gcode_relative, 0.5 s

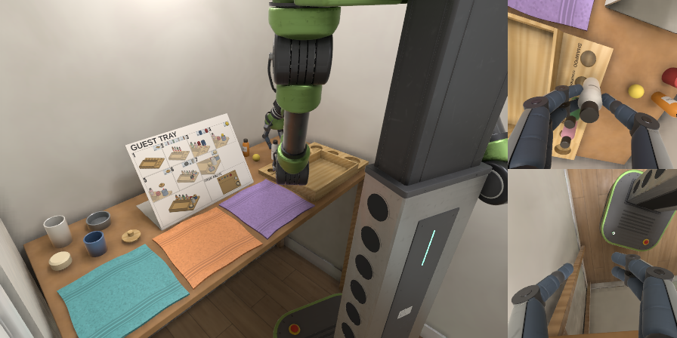R 168 -297 -13, 0 0 -100, -34 94 0, 55, tips 0 -37 146, 12 36 147, -12 36 147. L 542 53 110, 0 -1 -100, 84 54 -1, 23, tips 0 19 145, 12 -22 146, -12 -21 147. Base. Camera -519 574 677, 81 -32 -50, -38 -93 -2

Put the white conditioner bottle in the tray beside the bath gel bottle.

T1 G91 G1 X-0.3 Y-0.1 Z0.0
T2 G91 G1 X-7.4 Y-13.2 Z-20.9 A-0.3 B-0.1 C-2.7 S8.4
